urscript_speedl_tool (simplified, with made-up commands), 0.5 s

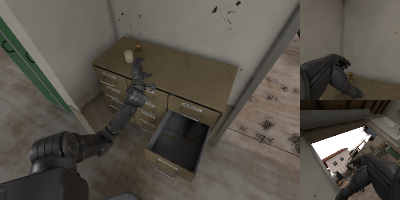R 254 310 -14, 11 -11 99, 93 -34 -14, 81, tips 13 -10 103, 18 89 104, 3 90 105, -11 90 102, -24 88 86. L -37 499 612, 44 40 80, 46 67 -58, 70, tips 13 2 105, 18 -81 105, 3 -81 105, -10 -81 102, -23 -82 89. Camera 840, -3 78 63, 100 4 0

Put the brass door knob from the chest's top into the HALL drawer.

right: speedl(in_tool([0.000, 0.000, 0.001, 0.00, 0.00, 0.00]), a=5)
right: rq_move(0)
right: set_thumb([0.000, 0.000, 0.000])
right: set_index([0.000, 0.000, 0.000])
right: set_middle([0.000, 0.000, 0.000])
right: set_ring([0.000, 0.000, 0.000])
right: set_little([0.000, 0.000, 0.000])
left: speedl(in_tool([-0.033, -0.236, 0.160, -0.58, -0.11, -0.40]), a=5)
left: rq_move(32)
left: set_thumb([0.000, 0.000, 0.000])
left: set_index([0.000, 0.000, 0.000])
left: set_middle([0.000, 0.000, 0.000])
left: set_ring([0.000, 0.000, 0.000])
left: set_little([0.000, 0.000, 0.000])
